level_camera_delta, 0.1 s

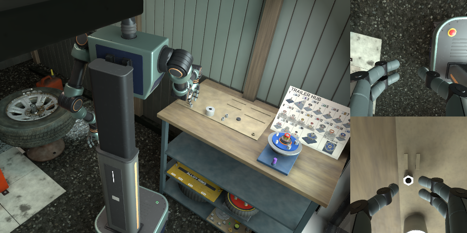R 181 1123 1618, 0 100 0, 55 0 83, 32, tips 0 -25 146, 12 24 146, -12 24 146. L -457 1370 1382, -12 99 3, 88 12 -46, 30, tips 0 24 145, 12 -23 147, -12 -23 147. Base. Camera 2028, 4 62 79, 100 -6 0

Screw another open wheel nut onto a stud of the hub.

R501500500500500500501t500499499i500500500m500500500 L500500500500500500501t500500500i500500500m500500500 B500500500
